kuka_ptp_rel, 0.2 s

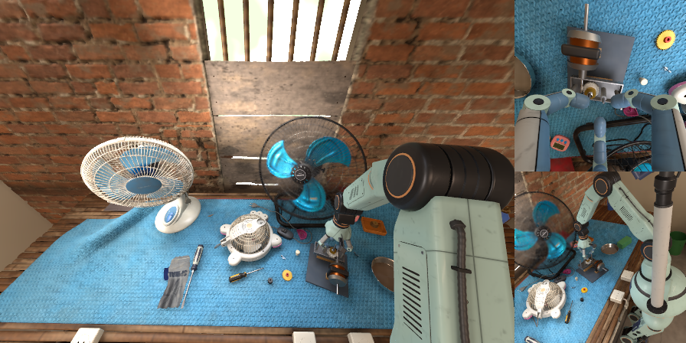R joints 11 35 108 -2 31 -58, 455 -102 881, -1 -3 -100, 67 74 -3, 34, tips 0 -25 132, 22 12 133, -22 12 132. Torso joints 303. Base. Camera 56 211 1569, 80 1 -60, 1 -100 0

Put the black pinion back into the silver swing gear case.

PTP_REL {A1 -4.32, A2 -1.10, A3 5.42, A4 -1.04, A5 -4.27, A6 5.28}
